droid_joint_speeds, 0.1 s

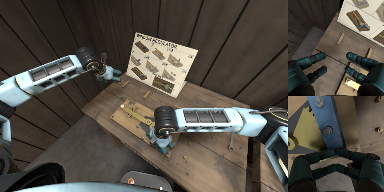R joints 71 26 -94 125 -111 90 50, 291 -25 844, 0 0 -100, -64 -76 1, 3, tips 19 -9 109, 19 10 109, -19 5 106, -19 -5 106. L joints 69 63 -70 109 -118 72 -39, 561 267 945, 49 -4 -87, 6 -99 8, 40, tips 19 28 112, 19 -28 112, -19 -28 112, -19 28 112. Torso joints 674. Base. Camera 129 14 1369, 62 10 -77, 17 -99 0

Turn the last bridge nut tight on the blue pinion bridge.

[0.00, 0.00, 0.00, 0.00, 0.00, 0.00, 0.00, 0.93, 0.000, -0.030, 0.000, 0.000, 0.021, 0.000, 0.000, 0.023, -0.002, 0.000, -0.024, 0.007, 0.00, 0.00, 0.00, 0.00, 0.00, 0.00, 0.00, 0.64, 0.000, 0.000, 0.000, 0.000, 0.000, 0.000, 0.000, 0.000, 0.000, 0.000, 0.000, 0.000, 0.000, 0.000, 0.000, 0.00]
